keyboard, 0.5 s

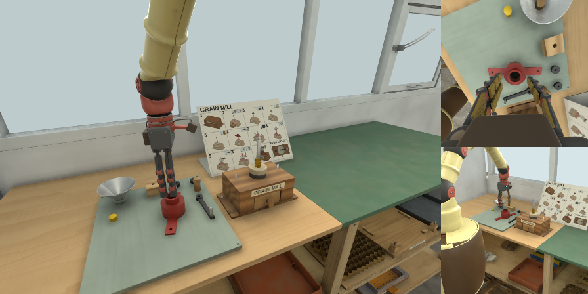R -155 324 514, 1 100 -1, -11 1 99, 62. Base. Camera 428, -1 38 92, 100 2 0

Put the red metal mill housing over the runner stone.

> f3
